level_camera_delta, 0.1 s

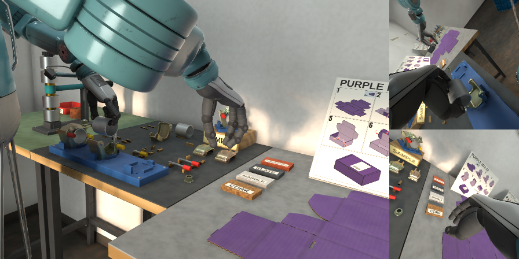R 64 189 643, 0 100 0, 91 0 42, 17, tips 15 31 124, 21 63 126, 4 63 125. L -229 228 863, 8 99 12, -84 0 55, 13, tips 17 -27 107, 17 -67 107, 6 -43 75. Base. Camera 335, 1 25 97, 100 -6 0

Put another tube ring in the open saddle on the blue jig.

R500500500500500500501t500499500i500501500 L500499500500500500499t500500500i500500500m500500500 B500500500
